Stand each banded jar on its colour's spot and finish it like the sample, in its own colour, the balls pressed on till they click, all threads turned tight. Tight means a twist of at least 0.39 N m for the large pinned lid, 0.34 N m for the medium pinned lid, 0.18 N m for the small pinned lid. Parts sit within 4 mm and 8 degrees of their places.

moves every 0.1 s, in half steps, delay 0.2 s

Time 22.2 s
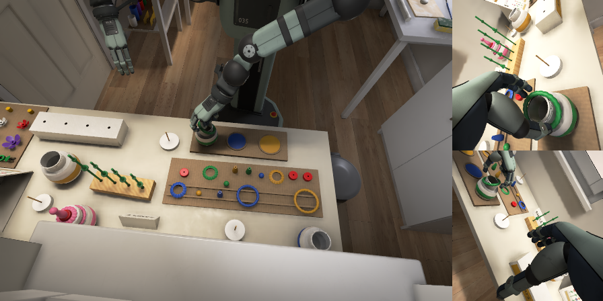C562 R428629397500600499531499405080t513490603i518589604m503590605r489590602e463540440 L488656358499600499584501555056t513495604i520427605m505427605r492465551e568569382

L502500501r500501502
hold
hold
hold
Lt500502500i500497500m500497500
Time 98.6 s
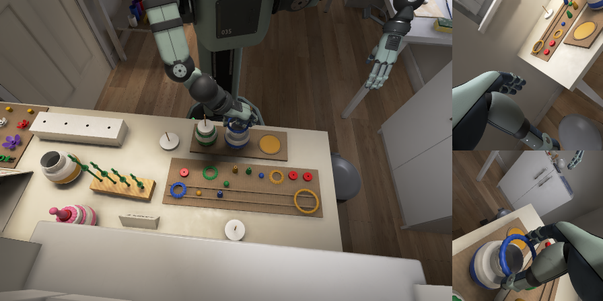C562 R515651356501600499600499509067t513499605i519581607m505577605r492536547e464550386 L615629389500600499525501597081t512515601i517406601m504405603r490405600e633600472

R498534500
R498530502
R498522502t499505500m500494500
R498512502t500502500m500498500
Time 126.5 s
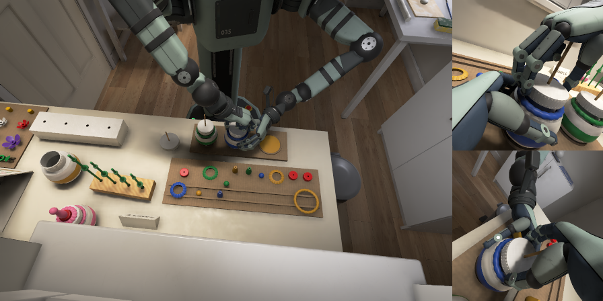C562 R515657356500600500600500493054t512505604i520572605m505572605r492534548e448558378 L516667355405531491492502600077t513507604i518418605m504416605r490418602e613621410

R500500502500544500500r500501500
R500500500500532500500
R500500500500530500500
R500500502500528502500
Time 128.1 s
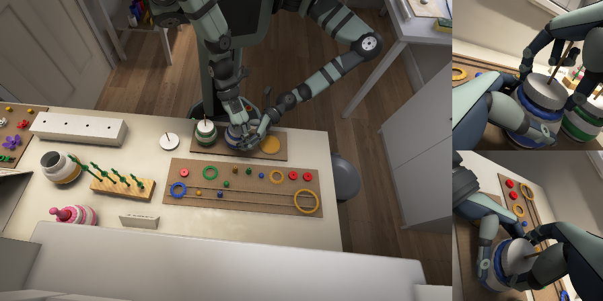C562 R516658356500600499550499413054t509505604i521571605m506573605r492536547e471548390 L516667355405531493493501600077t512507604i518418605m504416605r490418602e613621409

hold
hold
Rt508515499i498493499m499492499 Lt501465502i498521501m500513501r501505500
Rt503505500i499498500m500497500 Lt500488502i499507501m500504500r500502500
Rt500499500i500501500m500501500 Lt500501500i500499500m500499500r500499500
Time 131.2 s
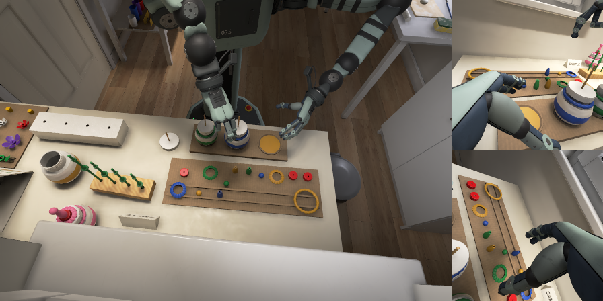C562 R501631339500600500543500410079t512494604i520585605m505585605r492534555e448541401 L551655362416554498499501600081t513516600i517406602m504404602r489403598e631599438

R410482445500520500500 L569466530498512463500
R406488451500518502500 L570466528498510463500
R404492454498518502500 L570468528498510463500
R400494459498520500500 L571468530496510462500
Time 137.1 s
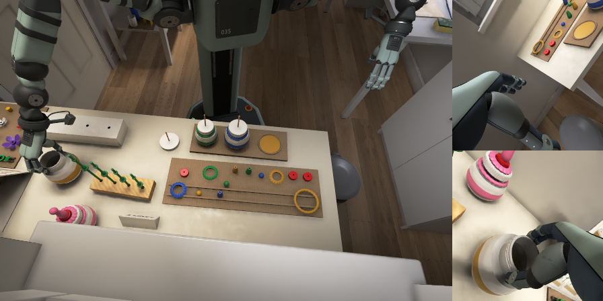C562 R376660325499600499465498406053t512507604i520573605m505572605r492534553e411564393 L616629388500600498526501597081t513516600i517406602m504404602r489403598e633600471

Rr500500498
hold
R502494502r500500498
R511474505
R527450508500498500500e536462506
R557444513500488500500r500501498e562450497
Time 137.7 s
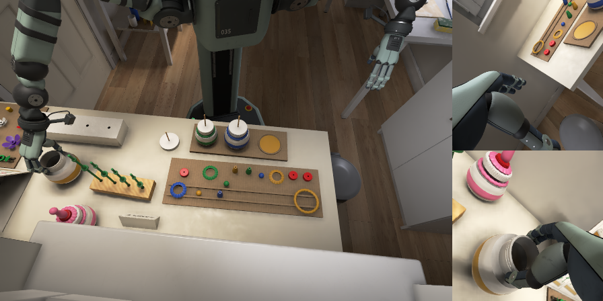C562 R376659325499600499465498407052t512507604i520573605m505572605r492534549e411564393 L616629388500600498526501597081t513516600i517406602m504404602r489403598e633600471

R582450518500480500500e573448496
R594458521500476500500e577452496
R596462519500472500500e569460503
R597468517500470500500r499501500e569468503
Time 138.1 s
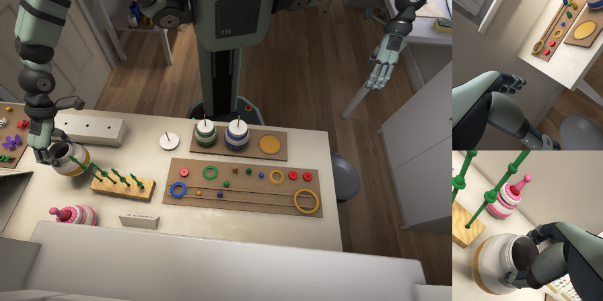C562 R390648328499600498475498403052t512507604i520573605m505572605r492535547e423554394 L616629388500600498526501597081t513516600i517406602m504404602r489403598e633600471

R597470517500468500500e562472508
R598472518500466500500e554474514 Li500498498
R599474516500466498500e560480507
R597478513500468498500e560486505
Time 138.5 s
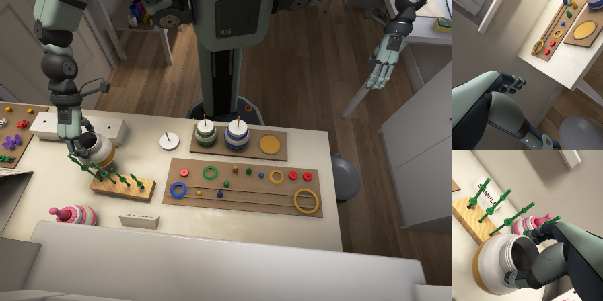C562 R412642331498600498498498400052t512507604i520573605m505572605r491536547e439546395 L616629388500600498526501597081t513516600i517406602m504404602r489403598e633600471

R598480511500468500500
R600482510500468500500
R601484508500468498500
R599486506500470498500
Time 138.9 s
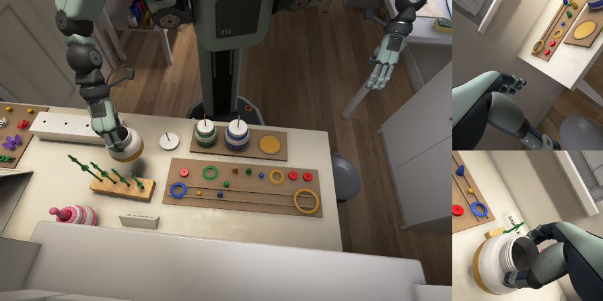C562 R434637334499600498523498403052t512507604i520573605m505572605r491536547e451542398 L616629388500600499526501597081t513516600i517407602m504404602r489403598e633600471

R599488506502472500500
R602488504500474500500
R602488502500476498500
R600486502500480498500
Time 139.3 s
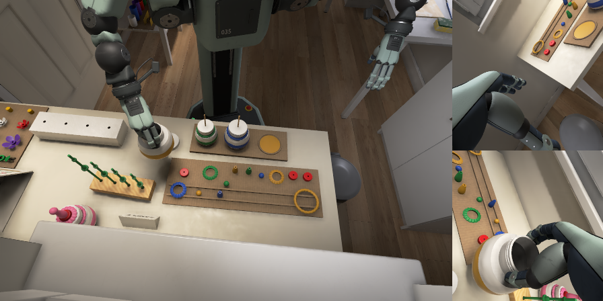C562 R457635335499600499545499411052t512507604i520573605m505572605r491536547e462540401 L616629388500600498526501597081t513516600i517407602m504404602r489403598e633600471

R598484499500482500500
R598482499500482500500
R600484502500484498500
R600486504498486498500e526502514
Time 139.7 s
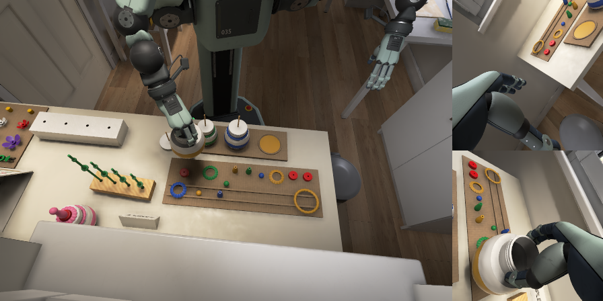C562 R480632335499600499558500419052t512507604i520573605m505572605r491536547e473540405 L616629388500600498526501597081t513516600i517407602m504404602r489403598e633600471

R598486503500486500500e502496511
R597488505500486500500e489496502
R599490508498486500500e497502497
R597496513500486500500e502506490
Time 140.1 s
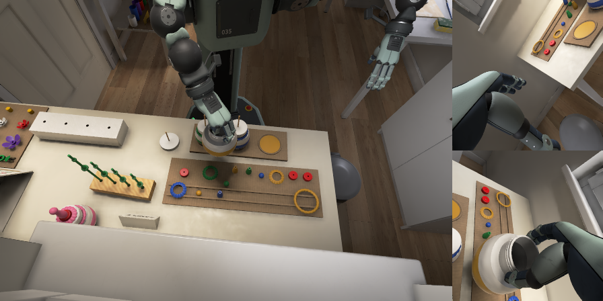C562 R503629336499600499567500426052t512507604i520573605m505572605r491536547e479540408 L616629388500600498526501597081t513516600i517406602m504404602r489403598e633600471

R598502520500488498500e502508482
R596510527e502508480
R589518534e509512479
R578530546e513514478
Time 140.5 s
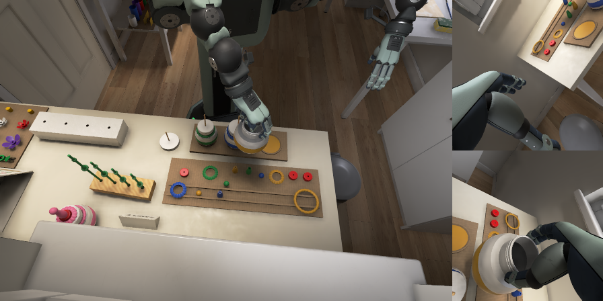C562 R526630339500600499574500432052t512507604i520573605m505572605r491536547e479541406 L616629388500600498526501597081t513516600i517406602m504404602r489403598e633600471

R566538554e515516477
R544536551e513514480
R523528542e509512486
R509516525e504508491
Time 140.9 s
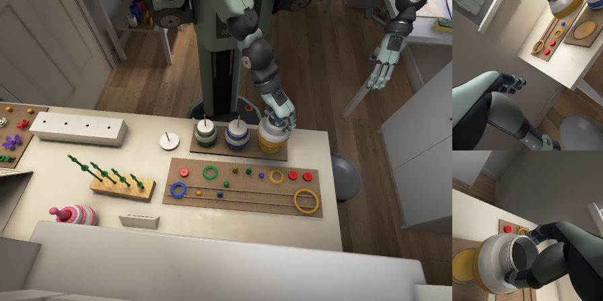C562 R543637349500600499574500433052t513507604i520573605m505572605r491536547e481544402 L616629388500600498526501597081t513516600i517406602m504404602r489403598e633600471

Re503504495
hold
hold
hold
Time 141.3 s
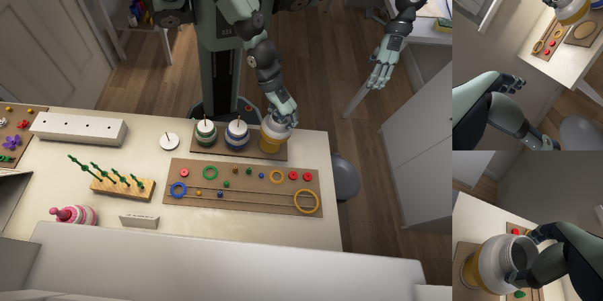C562 R545640353500600499574499432052t513507604i520573605m505572605r491536547e482545400 L616629388500600498526501597081t513516600i517406602m504404602r489403598e633600471

Li501498498
R495508503500502500500
R495526503
R496540501
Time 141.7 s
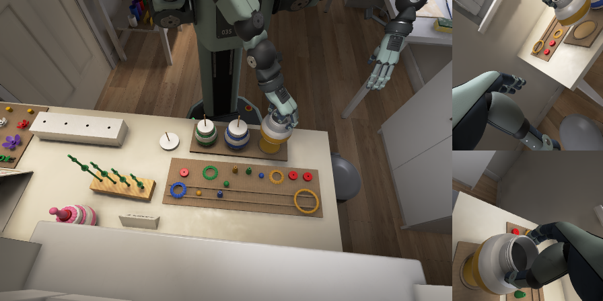C562 R545640353500600499574499432052t513507604i520573605m505572605r491536547e482545400 L616629388500600498526501597081t513516600i517406602m504404602r489403598e633600471

R496546501 Li500497498
R496546501e511526468 Li500497498
R498542502e503528460 Li500497498
R498534502e501526466 Li500497498
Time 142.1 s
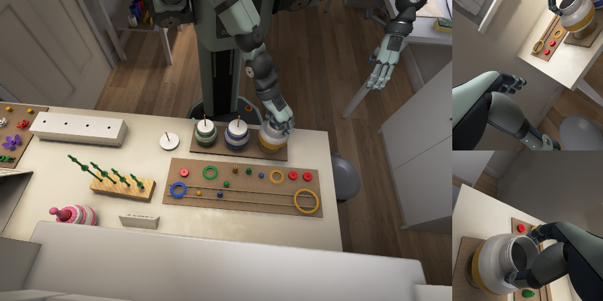C562 R544650353500600499573500432052t513507604i520573605m505572605r491536547e485548397 L616629388500600498526501597081t513516600i518407602m504404602r489403598e633600471

R498522502e505518479 Li500497498
R497514503t500513499i499493500m500494499e506510491 Li500497498
Rt500501500i500500501m500499500e505506497
Rt500499500i500501500m500501500
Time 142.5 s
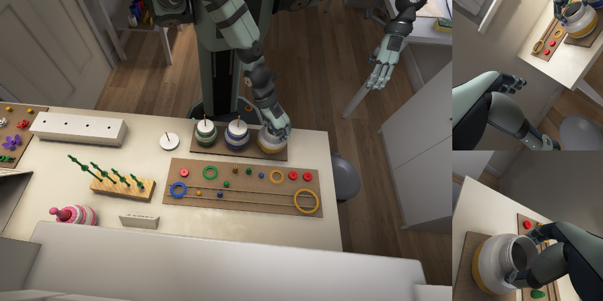C562 R544657353500600499573499432053t512507604i520573605m505572605r491536547e485553390 L616629388500600498526501597081t513516600i518407603m504404602r489403598e633600471

R498502502
Ri500501500m500501500
Rt500499500i500501500m500501500
Rt500496500i500504500m500504500
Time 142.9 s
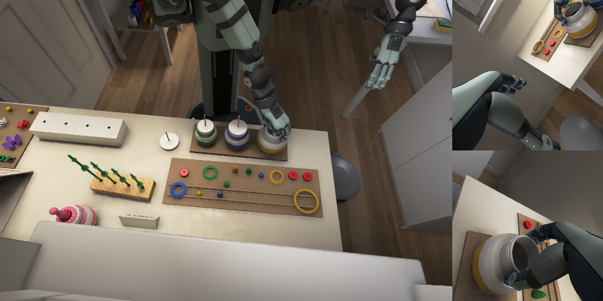C562 R544657353500600499573499432056t512505604i520574605m505574605r491536547e486554389 L616629388500600498526501597081t513516600i518407603m504404602r489403598e633600471

hold
Ri500502500r500500501
Ri500499500m500499500r500499504
Rt500501500i500498500
Rr500499505
Rr501499504
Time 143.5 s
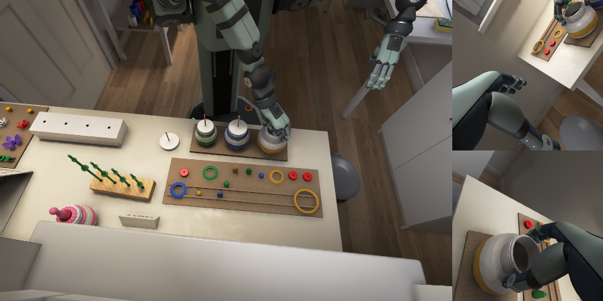C562 R544657353500600499573499432064t512501604i520578605m505578605r491535548e486554389 L616629388500600498526501597081t513516600i518407603m504404602r489403598e633600471

Ri500499500r501499504 Li500497498
Li500497498
R496498499 Li500497498
Li500496498
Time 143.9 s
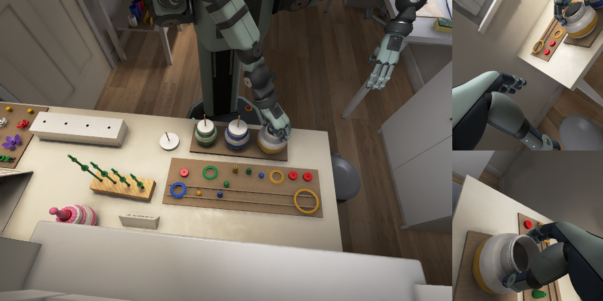C562 R544657353500600499573499432061t512502604i520576605m505576605r492534554e486554389 L616629388500600498526501597081t513516600i518407603m504404602r489403598e633600471

hold
hold
Li500497498
Lt500499501i501500500m500501501r500508502
Lt500497502i502502501m501503502r500530501
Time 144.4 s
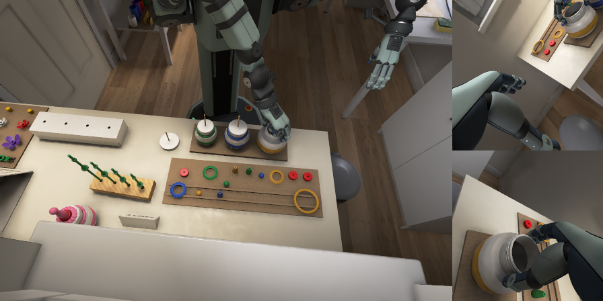C562 R544657353500600499573499432061t512502604i520576605m505576605r492534555e486554389 L616629388500600498526501597081t513516600i517406602m504404602r489403598e633600471

Lt500494504i502504502m501505503r502559479
Lm501505503r502553463
Li501502501r503531461
hold
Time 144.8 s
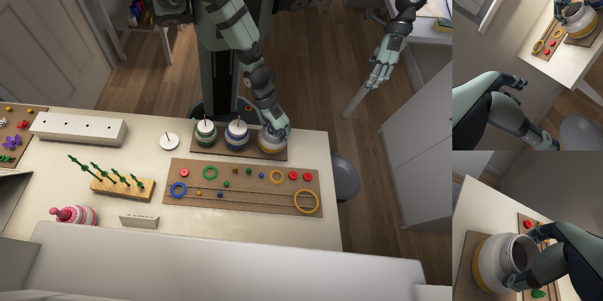C562 R544657353500600499573499432061t512502604i520576605m505576605r492534555e486554389 L616629388500600498526501597081t512513602i519410604m505408604r489450591e633600471

hold
Lr500500495
R498484502 L488504487r500500496
R496456501 L476514462500502500500
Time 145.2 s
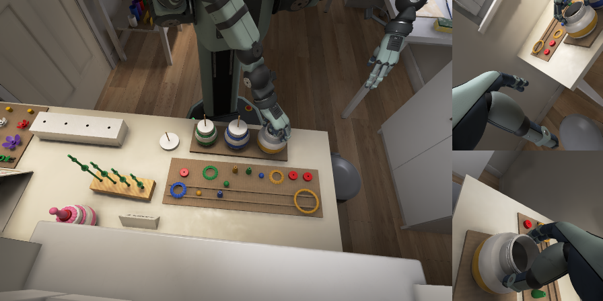C562 R544657353500600499573499432061t512502604i520576605m505576605r492534555e486554389 L616629388500600498526501597081t513510603i520411604m505410606r492467559e633600471

R479436502 L464524439500504500500
R455428498 L455530425500506500500e496454442
R433434497502500498500 L449532417498506500500e493456429
R417448496 L449534415498506500500e487460419
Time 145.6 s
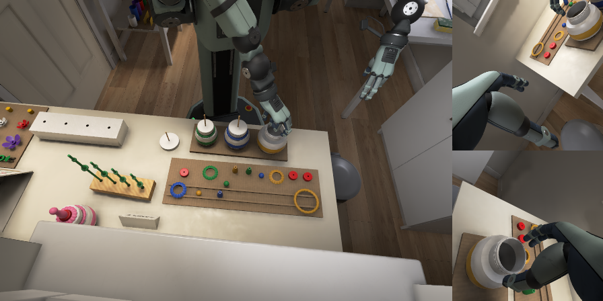C562 R541647353500600499573499432061t512502604i520576605m505576605r492534555e481549393 L611633378500600499528501596081t512510603i520411604m505410606r492467556e633594467

R407462494 L451534415498508500500
R405470495500502500500 L452534413498508500500
R404476497 L452532413498506502500
R400480496 L451534415498508502500
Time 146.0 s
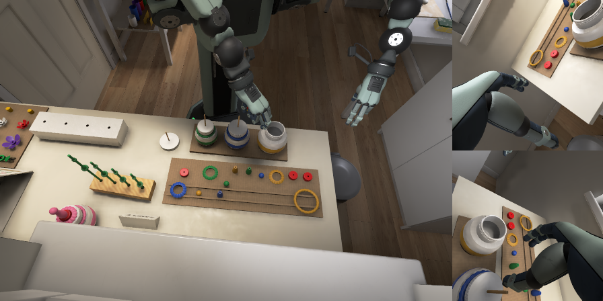C562 R523636352501600499573499432061t512502604i520576605m505576605r492534555e463542398 L600641359501600499534501594081t512510603i520411604m505410606r492467556e630585449

R401482494 L451534415498508500500
R401486494 L452532413498508500500
R407488496e393528511 L455530418498506500500
R418492498e359566489 L460528430498506500500
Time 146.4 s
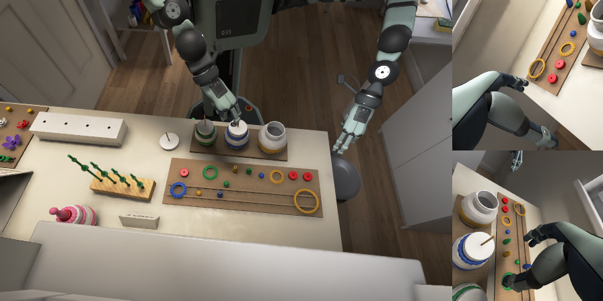C562 R501632350501600499573499431061t512502604i520576605m505576605r492534555e443540404 L589649340500600499539501592081t512510603i520411604m505410606r492467556e623582428

R425494498e355598480 L461524434498506500500
R419494496e368620487 L460526430498506500500
R411492495e384634495 L457530425498506500500
R405492493502502502500e410632500 L456532421500506500500
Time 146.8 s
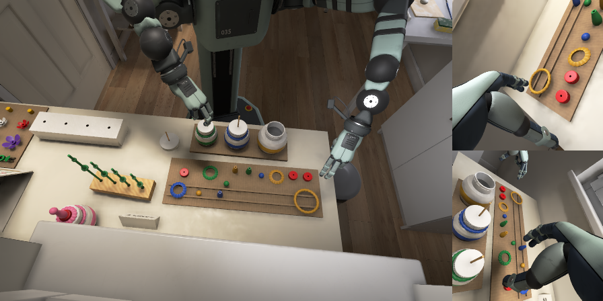C562 R483631349501600499573499431061t512502604i520576605m505576605r492534555e414554404 L580655323500600498544501590081t512510603i520411604m505410606r492467556e612585411

R403494495e436624504 L457532419500506500500
R403496495500502502500e455612508 L464528431498504500500
R405496495e474594508 L473520447
R420496499 L484510470
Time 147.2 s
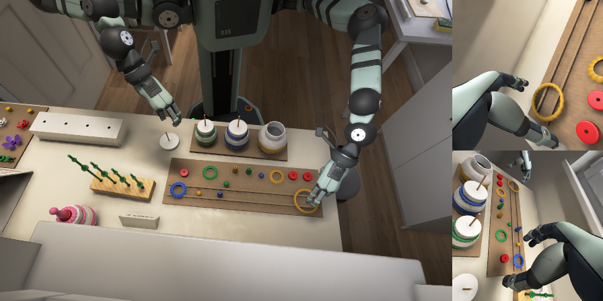C562 R462630347501600500572499431061t512502604i520576605m505576605r492534555e393584405 L570663305500600499548501588081t512510603i520411604m505410606r492467556e595594395

R441496499
R466494498
hold
hold
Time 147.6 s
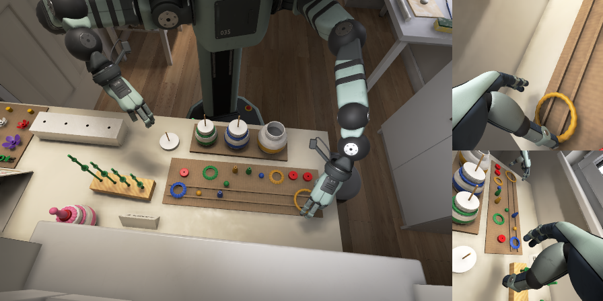C562 R445630346501600499572499430061t512502604i520576605m505576605r492534555e388601408 L567665299500600498548501588081t512510603i520411604m505410606r492467556e584600389

R500498502
hold
L502510509500502502500
L505528515
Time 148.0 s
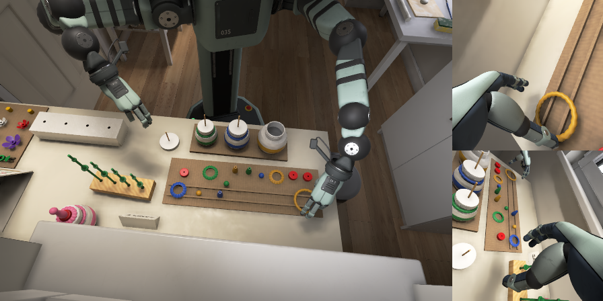C562 R445629346500600500571500430061t512502604i520576605m505576605r492534555e388601408 L567665299500600498548501588081t512510603i520411604m505410606r492467556e584600390

L505538513
L502538509
L501532504
L501522504
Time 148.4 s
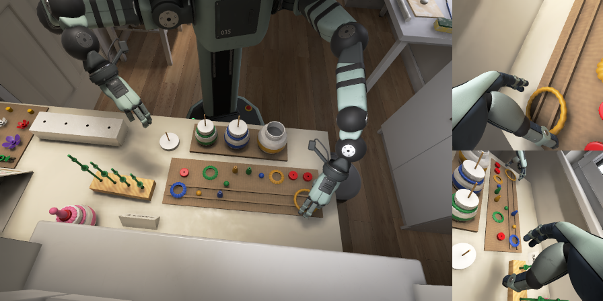C562 R445629346500600499571500430061t512502604i520576605m505576605r492534555e388601408 L568671301499600498549502587081t512510603i520411604m505410606r492467556e586602390

L501512504
hold
hold
Lt500493501i500502501m500503500
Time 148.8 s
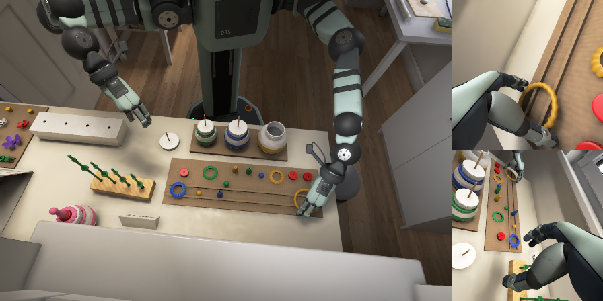C562 R444629346500600499571500430061t512502604i520576605m505576605r492534555e388601408 L568676301500600498549502587081t512510603i520411604m505410606r492467556e586606390

Lt500491501i500505501m500505500
Lt500492501
Lt500494500i500505500m501504500
Lt500500501i500500501m501504500
Lm500504500
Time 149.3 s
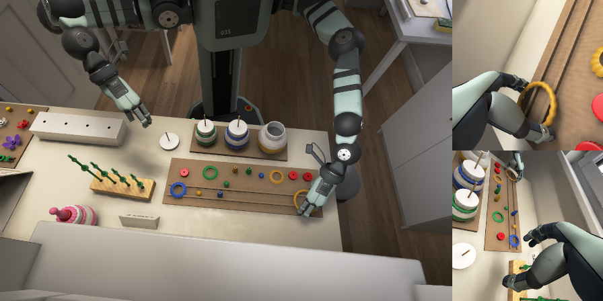C562 R445629346500600499571500430061t512502604i520576605m505576605r492534555e388601408 L568676301500600498549502587075t513503604i520415605m505415605r492467556e586606390

Lt500495501i500503501m499500500
Lt500488501i500506501m500501500r500499498
Lt500486500i500507501m500502500r500500497
Lm500504500
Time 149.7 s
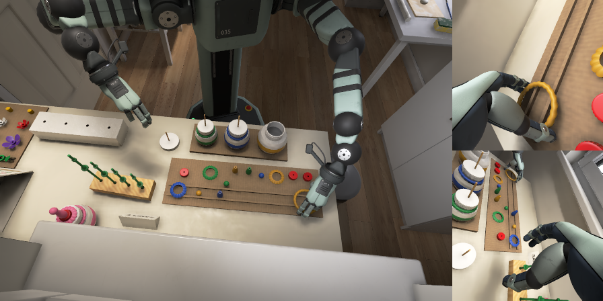C562 R445629346500600499571500430061t512502604i520576605m505576605r492534555e388601408 L568676301500600498549502587075t513503605i520415605m505416605r492467556e586606390

Lt500490500i499507501m500505500r500500498
Lt501490501r500500498
Lr500500498
hold
Lr500500498
